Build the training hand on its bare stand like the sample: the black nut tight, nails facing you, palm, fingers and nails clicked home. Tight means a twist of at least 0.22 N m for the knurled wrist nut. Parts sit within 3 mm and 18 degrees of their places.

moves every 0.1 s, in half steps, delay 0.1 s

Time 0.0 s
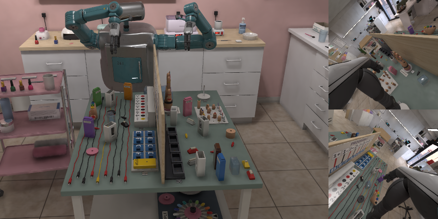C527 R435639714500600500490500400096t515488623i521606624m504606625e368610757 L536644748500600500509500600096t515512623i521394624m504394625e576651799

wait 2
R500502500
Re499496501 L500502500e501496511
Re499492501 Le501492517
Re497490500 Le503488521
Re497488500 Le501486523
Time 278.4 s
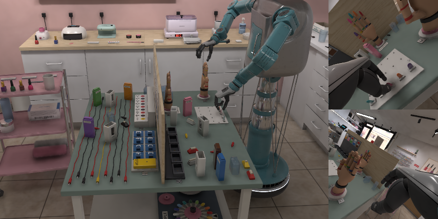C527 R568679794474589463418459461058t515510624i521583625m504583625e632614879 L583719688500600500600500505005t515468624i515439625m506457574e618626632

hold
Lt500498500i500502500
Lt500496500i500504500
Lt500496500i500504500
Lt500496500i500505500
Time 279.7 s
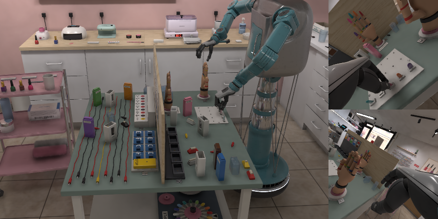C527 R568679794474589463418459461058t515510624i521583625m504583625e632614879 L583719688500600500600500505000t515462625i517450625m506457572e618626632

L498466509i502508496m500500497
L493448523i501508496m500500497e486478498
L488434538500500503500t502486495m500500497e475478507
L484424555499498504500
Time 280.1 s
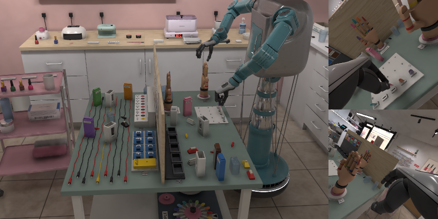C527 R568679794474589463418459461058t515510624i521583625m504583625e632614879 L582711692500600500600500505000t514462625i517451625m506457569e617624632

L481418564499496507500t503486495i501507497m500500497
L480414571499496507500
L480416571499496507500i501507497m500500497e445488547
L479416572499496507500e441484555
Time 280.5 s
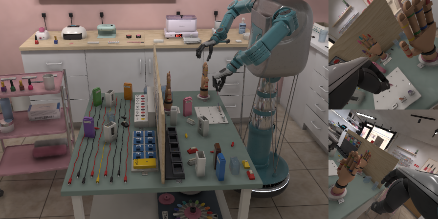C527 R568679794474589463418459461058t515510624i521583625m504583625e632614879 L578694705495600500600505507000t514462625i517451625m507457565e610621637

L479416572499494510500e443486562
L482414572499494510500m500499499e446484567
L480416571499496507500e448480571
L479416572499496507500e451476574
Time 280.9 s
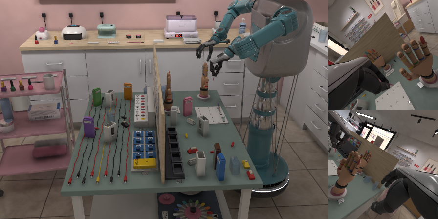C527 R568679794474589463418459461058t515510624i521583625m504583625e632614879 L574676720489599499599511511000t514462625i517451625m507456564e598618649

L480418571499496507500e457476576
L480430568499496507500e464476575
L483450562
L487486542500498503500
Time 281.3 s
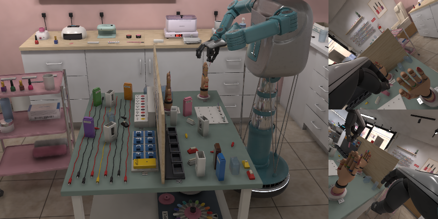C527 R568679794474589463418459461058t515510624i521583625m504583625e632615879 L569661734484599498598516513000t514462625i517451625m507456563e589613665

L493516523t504485495i501506497m500499499
L498522509
hold
hold
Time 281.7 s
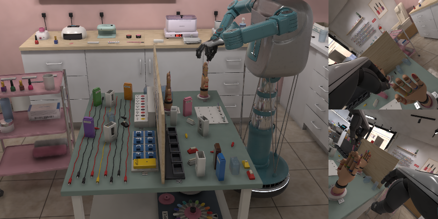C527 R568679794474589463418459461058t515510624i521583625m504583625e632615879 L568662739484599498598516514000t515462625i517451625m506455562e587614672

hold
hold
L499500499500502497500
L497500500499502492500
L497498500499502486500
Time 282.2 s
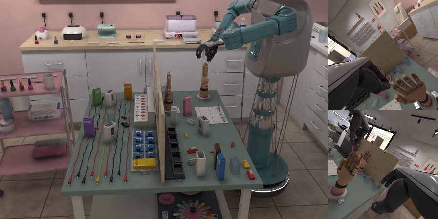C527 R568679794474589463418459461058t515510624i521583625m504583625e632614879 L568662739485599498598515513000t515462625i517451625m506455562e587614671

L497500500500504484500
L497502500501504487500
L497506500501502493500
L499510501
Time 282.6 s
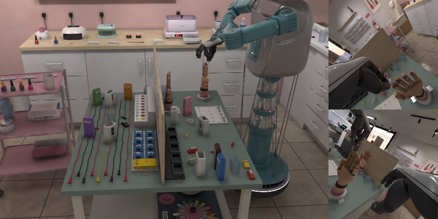C527 R568679794474589463418459461058t515510624i521583625m504583625e632615879 L568662739495600498599506511000t515462625i517451625m506455562e587613670

L499512501
L497512500
L497512500
L499512499
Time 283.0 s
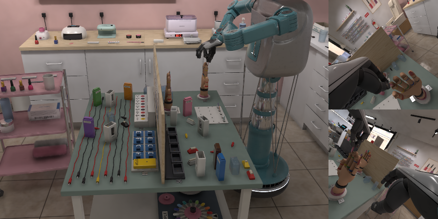C527 R568679794474589463418459461058t515510624i521583625m504583625e632615879 L567665739495600498599505511000t515462625i517451625m506455562e588615669

L499510499500500497500
L496510499501500496500
L497508500501500493500e500494497
L497506500499500492500
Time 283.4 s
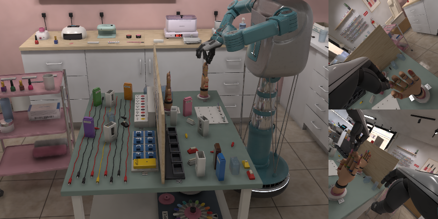C527 R568679794474589463418459461058t515510624i521583625m504583625e632615879 L567667739497600499599503511000t515462625i517451625m506455562e588616669

L497504500501500493500t504484494i501505497
L499502501501500496500
L500502500500500497500
hold
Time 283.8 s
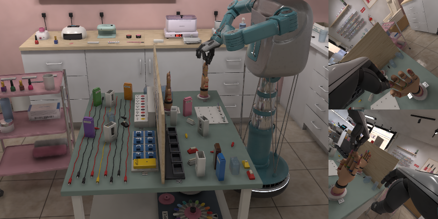C527 R568679794474589463418459461058t515510624i521583625m504583625e632614879 L567668739502600499599498511000t515462624i517450625m506455562e588615669

hold
Lt505481492i502509496
Lt505473487i503517491m500501501
L500504500t506471486i504519490
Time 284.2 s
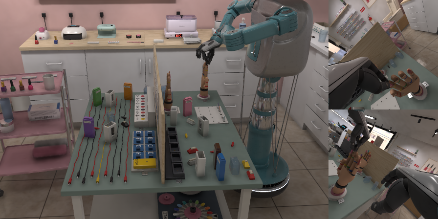C527 R568679794474589463418459461058t515510624i521583625m504583625e632614879 L567668739502600498599498511000t516461624i517450625m506455562e588615669

L500508500i503521488
L500510500t505473487i504524488
L501514499m500499499
L500518497
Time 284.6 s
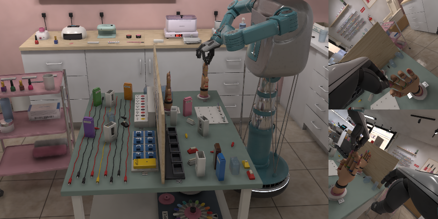C527 R568679794474589463418459461058t515510624i521583625m504583625e632614879 L567668739502600499599499511000t515459623i517448625m507455563e588615669

L501520496
L501520496
Lt503475489i505527487
hold
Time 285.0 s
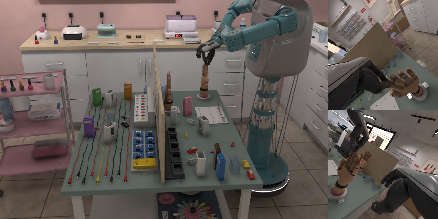C527 R568679794474589463418459461058t515510624i521583625m504583625e632614879 L567669739501600499599499511000t515459623i517448625m506455562e588616669

hold
hold
L501510499t503479492i504520491
L500504500t501493498i501507498
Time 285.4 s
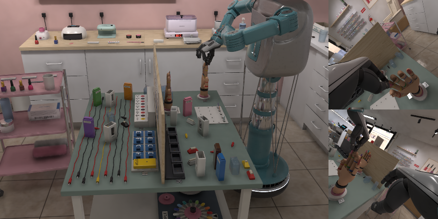C527 R568679794474589463418459461058t515510624i521583625m504583625e632614879 L567668739501600499599499511000t515460624i517450625m506455562e588616669

L499504499t500501500i500499500
L499502499i500499500
L500486497t500501499i500497500
L502474494t500501499i499496500
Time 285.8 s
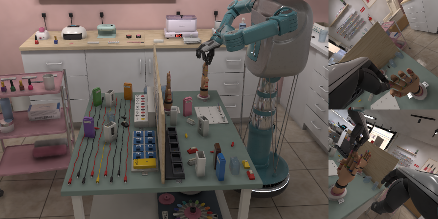C527 R568679794474589463418459461058t515510624i521583625m504583625e632614879 L567668739502600498599498511000t514464625i517450625m506455562e588615669

L510490474t500504500i499490500m500501502
L518520449500502500500t501505500i499488500m500501505
L524554433t501503500m500501506e530518436
L526578432500502500500m500501507e537526434
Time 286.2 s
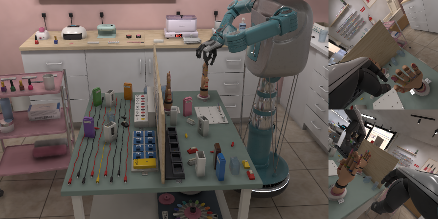C527 R568679794474589463418459461058t515510624i521583625m504583625e632614879 L569668732502600499599498510004t515467624i516441625m507456566e590615663

L526588432500502500500e544532435
L526588432501504501500i499500500m500501504e550530435
L527590430501504501500m500500502e553528440
L527590430500504500500m500500502e555526444
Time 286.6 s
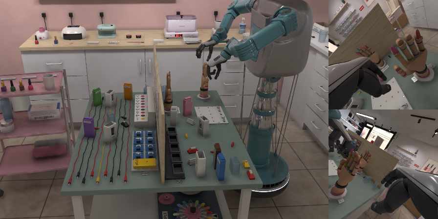C527 R568679794474589463418459461058t515510624i521583625m504583625e632614879 L574686717501600499600499508005t515468624i516438625m507457572e599621650

L526590432500504500500e554524451
L524588433e553520456
L523580438501502501500e547516464
L521568446501502501500
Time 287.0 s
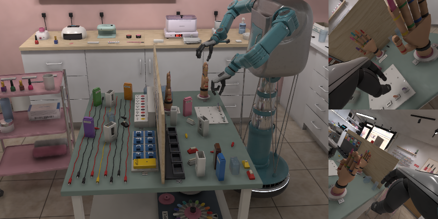C527 R568679794474589463418459461058t515510624i521583625m504583625e632614879 L580705703501600499600499506005t515468624i515439625m507457574e610626639

L516554458500502500500
L511540470
L505522483
hold
